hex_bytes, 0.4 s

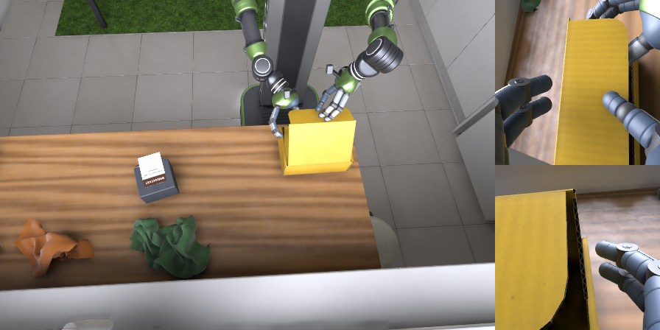R 143 907 518, 7 36 -93, -100 -1 -7, 34, tips 0 -25 145, 12 25 147, -12 28 146. L 245 826 551, -54 68 -49, -6 56 83, 48, tips 0 33 146, 12 -32 146, -12 -32 146. Base. Camera 1040, 1 92 40, 100 -1 0

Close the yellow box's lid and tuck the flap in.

7D47FC79E800800800B818007F08038008008008008008008008008008008008009C3800800800800800800800800800800800800
